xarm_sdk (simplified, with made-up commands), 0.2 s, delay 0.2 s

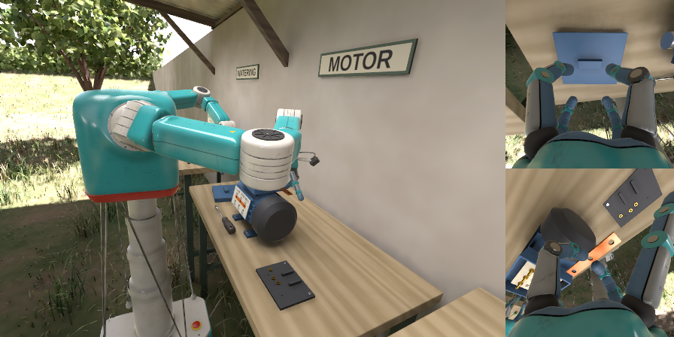R 430 -276 995, 1 1 -100, -100 -6 -1, 11, tips 0 -12 111, 99 0 106, 0 12 111, -99 0 106. L 383 214 895, 1 0 -100, 63 -78 1, 64, tips 0 38 123, 38 0 123, 0 -39 123, -38 0 123. Base. Camera 81 -885 1291, 35 88 -32, 93 -36 5
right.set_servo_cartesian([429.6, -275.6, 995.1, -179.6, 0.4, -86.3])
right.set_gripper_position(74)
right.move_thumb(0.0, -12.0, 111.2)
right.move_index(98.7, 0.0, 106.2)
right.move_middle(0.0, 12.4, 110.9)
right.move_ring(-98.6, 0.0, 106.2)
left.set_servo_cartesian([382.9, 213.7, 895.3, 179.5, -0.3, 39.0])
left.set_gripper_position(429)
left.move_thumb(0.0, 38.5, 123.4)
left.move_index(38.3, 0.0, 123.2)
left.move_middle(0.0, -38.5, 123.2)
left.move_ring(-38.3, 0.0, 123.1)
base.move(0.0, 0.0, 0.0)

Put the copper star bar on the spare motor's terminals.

right.set_servo_cartesian([445.1, -167.3, 995.1, -179.7, 0.4, -86.4])
right.set_gripper_position(0)
right.move_thumb(0.0, -7.1, 107.8)
right.move_index(100.2, 0.0, 104.5)
right.move_middle(0.0, 5.1, 106.4)
right.move_ring(-100.2, 0.0, 104.5)
left.set_servo_cartesian([382.8, 213.8, 895.4, 179.5, -0.3, 39.0])
left.move_thumb(0.0, 38.3, 123.6)
left.move_index(38.9, 0.0, 123.5)
left.move_middle(0.0, -38.9, 123.6)
left.move_ring(-38.9, 0.0, 123.5)
